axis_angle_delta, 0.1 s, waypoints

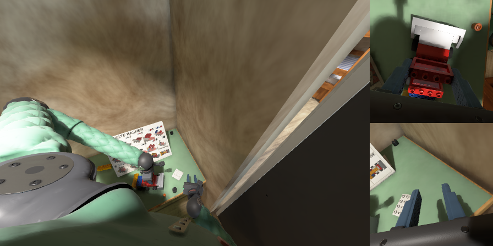R 436 133 90, 79 41 -46, 38 -91 -16, 35. L 322 362 109, -1 0 -100, -89 -46 1, 63. Base. Head 25 45. Camera 130 40 914, 64 30 -71, 42 -91 0

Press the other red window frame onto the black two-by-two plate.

right position: 0.0 0.0 0.0; rotation: 0.01 0.78 0.63 0.2
left position: 0.0 0.0 -0.3; rotation: -0.58 -0.70 -0.42 0.4; gripper: 5.3
base: 0.0 0.0 0.0
head: -0.1 0.0
